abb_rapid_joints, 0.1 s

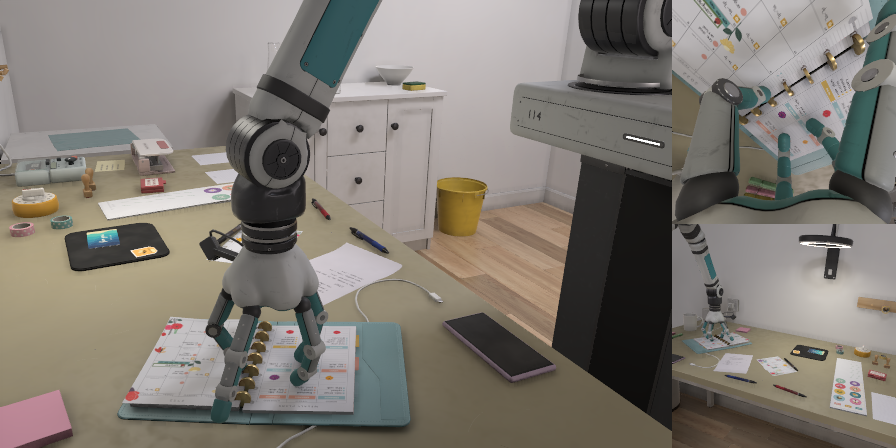R joints -4 52 98 0 30 -150, 602 42 28, 1 0 -100, -90 43 -1, 60, tips 0 -38 147, 113 -37 129, 23 31 147, -22 31 147, -113 -37 129. Torso joints 693. Camera 774 603 418, -38 -85 -35, -91 41 1
MoveAbsJ [-4.4,51.7,97.7,-0.1,30.1,-149.9], vmax, fine, tool0;
g_MoveTo 60.3;
Set_thumb [0.0,-38.4,146.6];
Set_index [113.1,-37.0,128.8];
Set_middle [22.6,30.8,146.8];
Set_ring [-22.1,30.8,146.7];
Set_little [-112.5,-36.6,129.1];
Set_torso [693.3];

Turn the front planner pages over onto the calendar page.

MoveAbsJ [-4.6,51.4,98.3,0.0,29.9,-149.8], vmax, fine, tool0;
g_MoveTo 58.8;
Set_thumb [0.0,-36.0,146.6];
Set_index [113.3,-37.1,128.7];
Set_middle [22.7,30.9,146.8];
Set_ring [-21.5,30.1,146.7];
Set_little [-112.5,-36.4,129.1];
